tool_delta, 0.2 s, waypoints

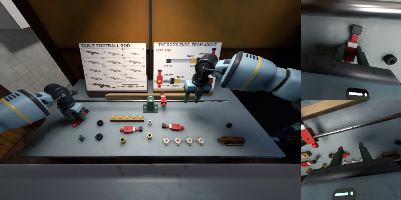R 223 399 378, 0 100 1, 100 0 0, 48. L -426 517 344, 0 100 0, 98 0 -18, 35. Base. Head 0 46. Camera 1431, 0 72 69, 100 0 0

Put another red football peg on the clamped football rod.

R500500500 L500500500500500500465 B500500500
